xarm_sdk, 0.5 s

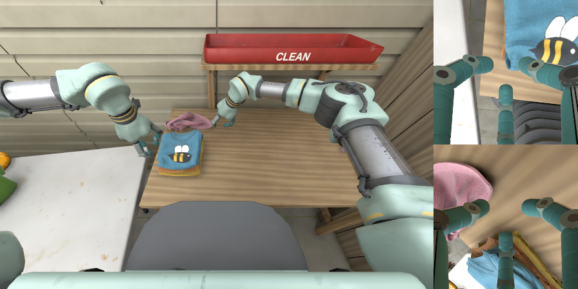R 655 -13 87, 30 32 -90, -92 -16 -36, 42, tips 0 -29 147, 25 14 147, -25 14 147. L 436 237 159, 17 0 -99, 63 -77 11, 33, tips 0 25 146, 21 -12 147, -21 -12 147. Base. Head 0 48. Camera 105 1 539, 67 0 -75, 0 -100 0
right.set_servo_cartesian([654.6, -12.5, 87.4, -158.2, 14.0, -74.4])
right.set_gripper_position(250)
right.move_thumb(0.0, -29.0, 146.8)
right.move_index(25.0, 14.3, 146.7)
right.move_middle(-24.9, 14.4, 146.8)
left.set_servo_cartesian([436.3, 237.4, 158.8, 173.6, -7.6, 40.1])
left.set_gripper_position(197)
left.move_thumb(0.0, 24.5, 146.3)
left.move_index(21.2, -12.0, 146.6)
left.move_middle(-21.3, -12.1, 146.5)
base.move(0.0, 0.0, 0.0)
head.move(0.0, 48.0)

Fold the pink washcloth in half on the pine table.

right.set_servo_cartesian([693.8, 8.8, 72.7, -155.8, 14.5, -67.4])
right.set_gripper_position(256)
right.move_index(24.8, 14.1, 146.7)
right.move_middle(-25.3, 14.5, 146.7)
left.set_servo_cartesian([436.3, 237.5, 158.8, 173.5, -7.6, 40.1])
left.set_gripper_position(199)
left.move_thumb(0.0, 24.8, 145.9)
left.move_index(21.6, -11.9, 146.1)
left.move_middle(-21.4, -11.8, 146.0)
